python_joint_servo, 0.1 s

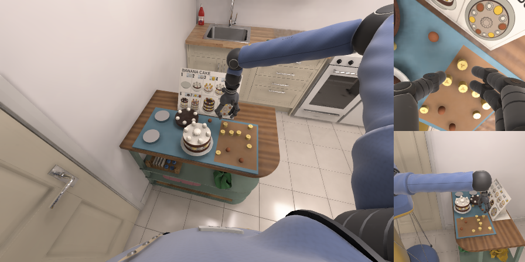R joints 99 40 -120 97 -65 4 -134, 782 -291 941, -1 -1 -100, 17 -99 0, 46, tips 0 -37 177, 15 32 178, -15 31 178. Torso joints 826. Base. Head -8 51. Camera 133 -17 1635, 62 -8 -78, -14 -99 0
arm.servo_j([1.725, 0.699, -2.101, 1.693, -1.143, 0.065, -2.332])
arm.gripper.move(0.046)
arm.move_thumb(0.000, -0.037, 0.177)
arm.move_index(0.015, 0.032, 0.178)
arm.move_middle(-0.015, 0.031, 0.178)
torso.move(0.826)
base.move(0.000, 0.000, 0.000)
head.move(-0.138, 0.891)

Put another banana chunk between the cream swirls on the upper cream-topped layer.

arm.servo_j([1.690, 0.697, -2.108, 1.668, -1.114, 0.041, -2.351])
arm.gripper.move(0.040)
arm.move_thumb(0.000, -0.032, 0.177)
arm.move_index(0.015, 0.029, 0.178)
arm.move_middle(-0.015, 0.029, 0.178)
